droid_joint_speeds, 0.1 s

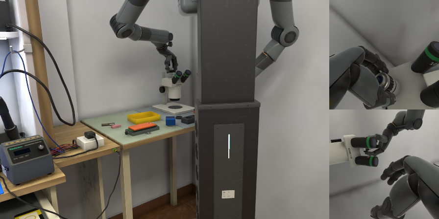R joints 20 28 -92 73 -84 -80 98, 428 -5 961, 90 -21 -38, 43 60 68, 60, tips 16 8 124, 27 85 125, 6 85 125, -13 40 66. L joints 29 42 -45 90 48 -49 4, 607 181 1000, -3 0 -100, -79 61 3, 42, tips 17 -17 124, 26 -74 124, 6 -76 124, -13 -41 62. Torso joints 894. Base. Camera -1078 252 1178, 97 -2 -24, -2 -100 -2

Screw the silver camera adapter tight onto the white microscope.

[0.00, 0.00, 0.00, 0.00, 0.00, 0.00, 0.00, 0.37, 0.000, 0.000, 0.000, 0.000, 0.000, 0.000, 0.000, 0.000, 0.000, 0.000, 0.000, 0.000, -0.30, -0.58, 0.22, 0.01, -1.72, -0.77, 2.16, 0.58, 0.000, 0.000, 0.000, 0.000, 0.000, 0.000, 0.000, 0.000, 0.000, 0.000, 0.000, 0.000, 0.000, 0.000, 0.000, 0.00]
